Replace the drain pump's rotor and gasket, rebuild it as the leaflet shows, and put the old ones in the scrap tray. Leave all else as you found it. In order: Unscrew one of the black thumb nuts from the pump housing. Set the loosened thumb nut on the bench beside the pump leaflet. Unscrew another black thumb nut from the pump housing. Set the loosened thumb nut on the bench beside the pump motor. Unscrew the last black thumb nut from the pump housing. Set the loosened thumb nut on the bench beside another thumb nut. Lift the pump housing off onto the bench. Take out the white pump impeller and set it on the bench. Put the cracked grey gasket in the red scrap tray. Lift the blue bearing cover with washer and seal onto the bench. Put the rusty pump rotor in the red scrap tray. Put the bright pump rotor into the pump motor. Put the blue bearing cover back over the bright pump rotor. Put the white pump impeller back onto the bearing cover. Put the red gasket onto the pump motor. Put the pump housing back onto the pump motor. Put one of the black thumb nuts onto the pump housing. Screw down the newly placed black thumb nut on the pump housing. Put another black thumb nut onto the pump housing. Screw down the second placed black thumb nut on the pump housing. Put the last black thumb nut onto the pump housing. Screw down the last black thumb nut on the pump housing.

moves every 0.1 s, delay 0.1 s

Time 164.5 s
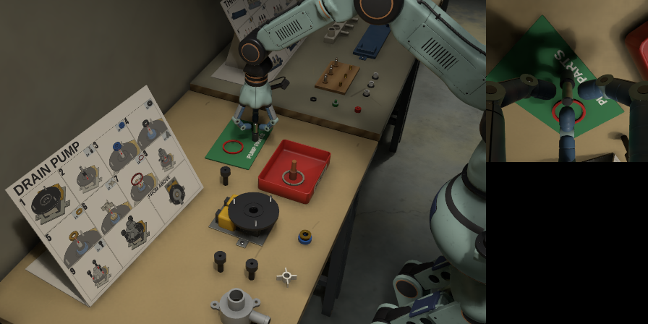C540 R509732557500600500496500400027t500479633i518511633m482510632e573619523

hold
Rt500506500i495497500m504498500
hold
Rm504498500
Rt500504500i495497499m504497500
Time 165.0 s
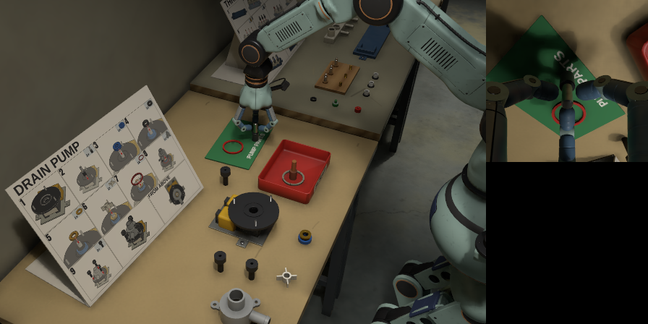C540 R509732557500600500496500400020t500483633i516509633m484509632e573620523

Rt500504500i495497499m504498500
Rt500504500i495497500m504497500
Rt500504500i496498500m504498500
Rt500500499i499500499m501500499
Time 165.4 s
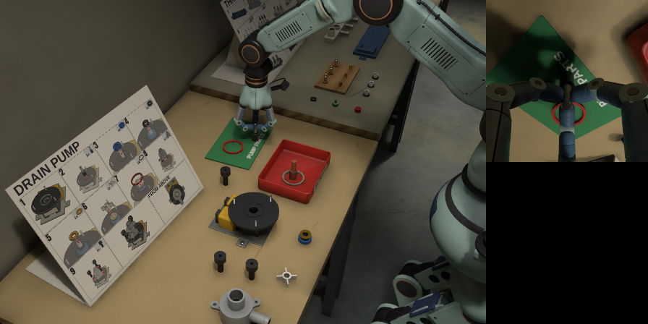C540 R509732557500600500496500400010t500487633i511506633m489507633e573620523

Rt500502497i496498496m504498496
Rt500505496i493495494m507496494
Rt500507496i491495493m508495494
Rt500505497i493496495m506496496
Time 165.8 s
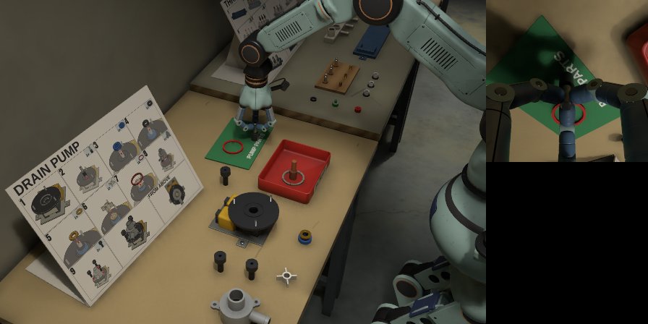C540 R509732557500600500496500400008t500488632i510505632m490506631e573620523

R500498500t500503498i495497497m505497497
R500491499
R500484497
R500478492
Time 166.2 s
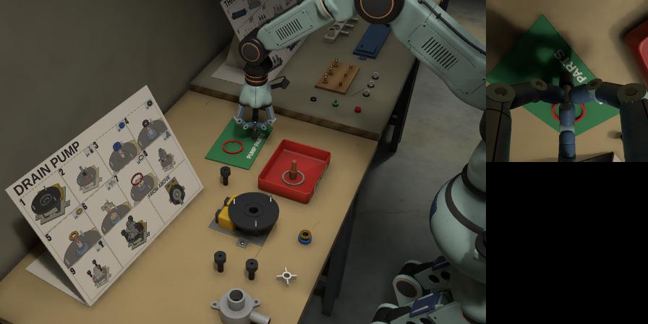C540 R509730557500600500496500400008t500488632i510505632m490506632e573619523

R500476485
R500478475
R500481467
R499483460
